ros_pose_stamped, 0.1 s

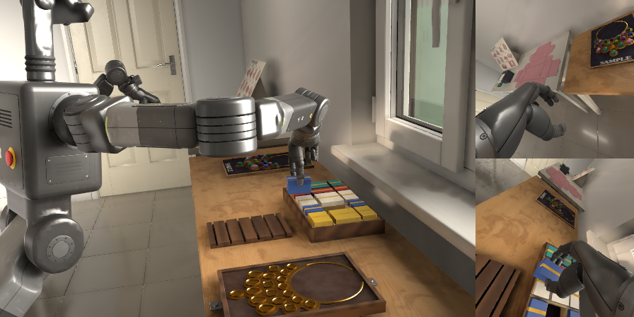R 483 -396 101, 0 0 -100, 69 72 0, 34, tips 15 22 124, 24 71 125, 7 71 125, -10 41 57, -21 40 52. L 517 300 172, 0 0 -100, -100 0 0, 47, tips 15 -16 125, 24 -78 125, 6 -78 126, -10 -40 66, -22 -39 59. Base. Camera -340 -1070 466, 65 71 -28, 72 -69 -8
right_pose: {position: {x: 0.4830, y: -0.3961, z: 0.1012}, orientation: {x: -0.373, y: -0.928, z: -0.002, w: 0.002}}
right_gripper: {position: 0.0338}
right_thumb: {thumb_x: 0.0152, thumb_y: 0.0224, thumb_z: 0.1240}
right_index: {index_x: 0.0241, index_y: 0.0710, index_z: 0.1250}
right_middle: {middle_x: 0.0065, middle_y: 0.0713, middle_z: 0.1250}
right_ring: {ring_x: -0.0096, ring_y: 0.0408, ring_z: 0.0571}
right_little: {little_x: -0.0213, little_y: 0.0403, little_z: 0.0520}
left_pose: {position: {x: 0.5166, y: 0.3004, z: 0.1722}, orientation: {x: -0.708, y: 0.707, z: 0.001, w: 0.001}}
left_gripper: {position: 0.0473}
left_thumb: {thumb_x: 0.0149, thumb_y: -0.0158, thumb_z: 0.1247}
left_index: {index_x: 0.0239, index_y: -0.0780, index_z: 0.1255}
left_middle: {middle_x: 0.0058, middle_y: -0.0782, middle_z: 0.1258}
left_ring: {ring_x: -0.0096, ring_y: -0.0405, ring_z: 0.0656}
left_little: {little_x: -0.0215, little_y: -0.0395, little_z: 0.0591}
base: {forward: 0.0000, left: 0.0000, turn_left: 0.000}

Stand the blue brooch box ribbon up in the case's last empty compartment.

right_pose: {position: {x: 0.4926, y: -0.4593, z: 0.0997}, orientation: {x: -0.336, y: -0.942, z: 0.002, w: 0.001}}
right_gripper: {position: 0.0190}
right_thumb: {thumb_x: 0.0159, thumb_y: 0.0301, thumb_z: 0.1226}
right_index: {index_x: 0.0236, index_y: 0.0670, index_z: 0.1242}
right_middle: {middle_x: 0.0063, middle_y: 0.0683, middle_z: 0.1241}
right_ring: {ring_x: -0.0106, ring_y: 0.0417, ring_z: 0.0564}
right_little: {little_x: -0.0210, little_y: 0.0404, little_z: 0.0520}
left_pose: {position: {x: 0.5164, y: 0.3006, z: 0.1722}, orientation: {x: -0.708, y: 0.707, z: 0.001, w: 0.001}}
left_thumb: {thumb_x: 0.0149, thumb_y: -0.0159, thumb_z: 0.1247}
left_index: {index_x: 0.0238, index_y: -0.0782, index_z: 0.1255}
left_ring: {ring_x: -0.0096, ring_y: -0.0405, ring_z: 0.0657}
left_little: {little_x: -0.0213, little_y: -0.0391, little_z: 0.0583}
base: {forward: 0.0000, left: -0.0001, turn_left: 0.000}
